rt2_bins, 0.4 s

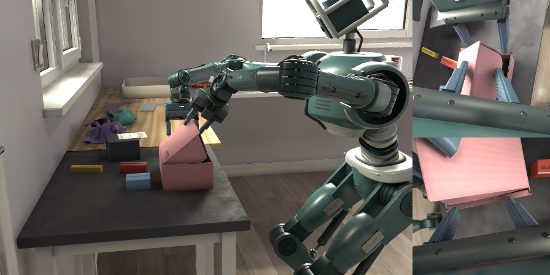R 549 -93 89, 0 44 -90, 100 1 0, 80. L 518 -27 150, 45 -50 -74, -85 1 -53, 46. Base. Camera 666 1312 480, -13 -96 -26, -99 14 -1

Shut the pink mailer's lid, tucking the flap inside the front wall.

0 128 128 128 128 128 128 70 120 128 110 127 84 129 158 128 128 128
